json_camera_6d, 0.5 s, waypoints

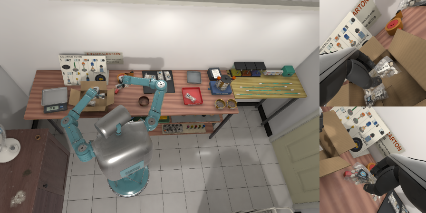R -336 -195 1825, -10 49 87, -44 -80 40, 20, tips 16 26 124, 22 61 125, 4 61 126. L -552 -99 1818, -9 49 87, 10 87 -48, 19, tips 15 -26 124, 21 -60 125, 4 -60 125. Base. Camera 1734, 10 -49 -87
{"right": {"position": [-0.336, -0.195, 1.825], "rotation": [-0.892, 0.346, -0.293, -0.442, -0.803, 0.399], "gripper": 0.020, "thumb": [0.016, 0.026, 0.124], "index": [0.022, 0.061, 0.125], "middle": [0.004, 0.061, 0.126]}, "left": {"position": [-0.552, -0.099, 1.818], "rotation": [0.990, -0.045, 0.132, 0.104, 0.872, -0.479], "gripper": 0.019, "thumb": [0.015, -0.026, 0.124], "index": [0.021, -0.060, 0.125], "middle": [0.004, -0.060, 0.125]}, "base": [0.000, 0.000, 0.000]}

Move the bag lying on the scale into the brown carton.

{"right": {"position": [-0.336, -0.195, 1.825], "rotation": [-0.892, 0.345, -0.293, -0.442, -0.803, 0.399], "gripper": 0.005, "thumb": [0.016, 0.034, 0.123], "index": [0.021, 0.056, 0.124], "middle": [0.004, 0.058, 0.125]}, "left": {"position": [-0.561, -0.053, 1.899], "rotation": [0.993, -0.018, 0.117, 0.073, 0.873, -0.482], "gripper": 0.004, "thumb": [0.016, -0.034, 0.123], "index": [0.021, -0.054, 0.124], "middle": [0.004, -0.057, 0.124]}, "base": [0.000, 0.000, 0.000]}
